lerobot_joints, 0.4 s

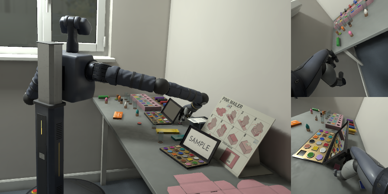R joints 73 64 -93 42 143 -80 -69, 509 -506 31, -26 31 -91, 73 68 2, 22, tips 15 21 125, 15 72 125, 6 43 74, -10 40 66, -21 39 60. L joints -8 33 24 139 51 -95 -5, 383 322 80, 4 2 -100, -94 34 -3, 22, tips 16 -21 106, 17 -72 108, 6 -43 74, -9 -40 66, -21 -39 59. Torso joints 597. Base. Camera -1244 -1429 659, 80 55 -24, 58 -81 6
{"right_j1.pos": 73.4, "right_j2.pos": 63.6, "right_j3.pos": -92.5, "right_j4.pos": 41.5, "right_j5.pos": 143.1, "right_j6.pos": -80.4, "right_j7.pos": -68.9, "right_grip.pos": 22, "right_thumb_x.pos": 15.3, "right_thumb_y.pos": 21.2, "right_thumb_z.pos": 124.6, "right_index_x.pos": 15.2, "right_index_y.pos": 72.3, "right_index_z.pos": 125.3, "right_middle_x.pos": 5.8, "right_middle_y.pos": 43.1, "right_middle_z.pos": 74.1, "right_ring_x.pos": -9.9, "right_ring_y.pos": 40.3, "right_ring_z.pos": 66.4, "right_little_x.pos": -21.4, "right_little_y.pos": 39.4, "right_little_z.pos": 60.0, "left_j1.pos": -7.5, "left_j2.pos": 33.4, "left_j3.pos": 24.2, "left_j4.pos": 138.9, "left_j5.pos": 51.1, "left_j6.pos": -94.9, "left_j7.pos": -4.9, "left_grip.pos": 23, "left_thumb_x.pos": 16.4, "left_thumb_y.pos": -21.1, "left_thumb_z.pos": 106.3, "left_index_x.pos": 16.7, "left_index_y.pos": -72.1, "left_index_z.pos": 107.7, "left_middle_x.pos": 6.2, "left_middle_y.pos": -43.3, "left_middle_z.pos": 74.2, "left_ring_x.pos": -9.5, "left_ring_y.pos": -40.0, "left_ring_z.pos": 65.5, "left_little_x.pos": -21.0, "left_little_y.pos": -39.4, "left_little_z.pos": 59.1, "t1.pos": 597.2, "forward.pos": 0.0, "left.pos": 0.0, "turn_left.pos": 0.0}

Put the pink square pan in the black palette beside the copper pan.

{"right_j1.pos": 71.2, "right_j2.pos": 62.0, "right_j3.pos": -91.8, "right_j4.pos": 38.8, "right_j5.pos": 143.7, "right_j6.pos": -80.7, "right_j7.pos": -71.2, "right_grip.pos": 23, "right_thumb_x.pos": 15.3, "right_thumb_y.pos": 21.4, "right_thumb_z.pos": 124.6, "right_index_x.pos": 15.3, "right_index_y.pos": 72.6, "right_index_z.pos": 125.6, "right_middle_x.pos": 5.7, "right_middle_y.pos": 43.1, "right_middle_z.pos": 74.2, "right_ring_x.pos": -10.0, "right_ring_y.pos": 40.3, "right_ring_z.pos": 66.6, "right_little_x.pos": -21.2, "right_little_y.pos": 39.5, "right_little_z.pos": 60.1, "left_j1.pos": -7.6, "left_j2.pos": 33.4, "left_j3.pos": 24.3, "left_j4.pos": 138.9, "left_j5.pos": 51.1, "left_j6.pos": -94.9, "left_j7.pos": -4.9, "left_grip.pos": 23, "left_thumb_x.pos": 16.3, "left_thumb_y.pos": -21.0, "left_thumb_z.pos": 106.3, "left_index_x.pos": 16.7, "left_index_y.pos": -72.2, "left_index_z.pos": 107.6, "left_middle_x.pos": 6.2, "left_middle_y.pos": -43.3, "left_middle_z.pos": 74.3, "left_ring_x.pos": -9.5, "left_ring_y.pos": -40.0, "left_ring_z.pos": 65.5, "left_little_x.pos": -21.6, "left_little_y.pos": -39.5, "left_little_z.pos": 58.6, "t1.pos": 597.2, "forward.pos": -0.1, "left.pos": 0.0, "turn_left.pos": 0.0}
